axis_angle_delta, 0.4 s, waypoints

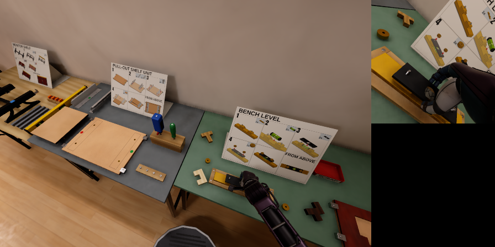R 392 -223 873, 0 0 -100, 97 -24 0, 38, tips 13 14 104, 20 64 105, 6 64 105, -8 33 55, -18 32 50. Base. Camera 126 7 1586, 64 8 -77, 13 -99 0

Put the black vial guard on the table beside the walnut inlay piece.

position: 0.0 -0.1 0.1; gripper: 2.0; thumb: 0.2 2.3 -0.5; index: -0.1 -1.2 -0.2; middle: -0.1 -1.0 -0.2; ring: 0.0 0.0 -0.3; little: 0.1 0.0 -0.2
base: 0.0 0.0 0.0
